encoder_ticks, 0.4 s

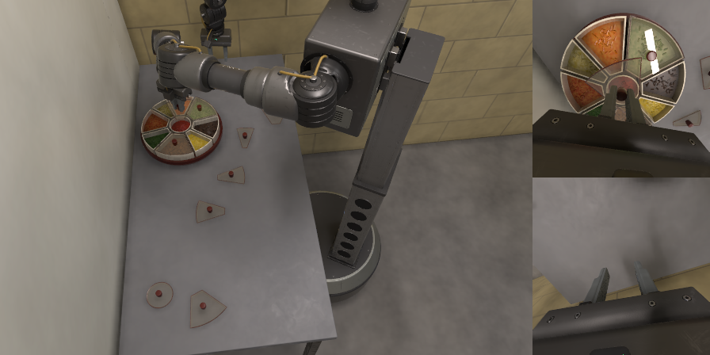R joints 88 14 -120 70 -60 8 36, 597 -181 128, 1 0 -100, 92 39 0, 44. L joints 84 3 -115 57 -65 8 -124, 608 103 123, 1 0 -100, -100 3 -1, 16. Torso joints 915. Base. Camera -116 914 1257, 23 -49 -84, -91 -42 0
3050,2205,677,2845,1365,2140,2457,44,3006,2077,736,2695,1309,2142,636,16,915,0,0,2048

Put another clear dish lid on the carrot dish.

3054,2208,681,2864,1362,2130,2469,44,3010,2090,743,2723,1308,2129,648,0,915,31,-1,1989
